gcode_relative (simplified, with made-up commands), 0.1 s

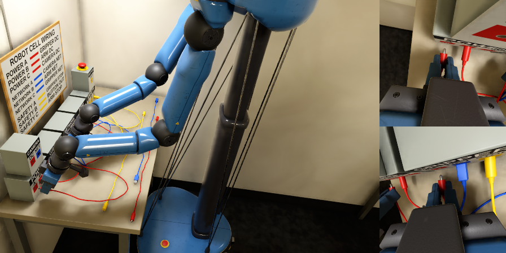R 537 216 880, 40 31 -86, 0 -94 -34, 12. L 538 363 882, 41 0 -91, 0 -100 0, 12. Base. Camera 123 1029 1711, -5 -81 -58, -99 -4 15

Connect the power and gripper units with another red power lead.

T1 G91 G1 X0.0 Y0.0 Z0.0 A0.0 B0.0 C0.0 S0.3
T2 G91 G1 X0.0 Y0.0 Z0.0 A0.0 B0.0 C0.0 S0.3
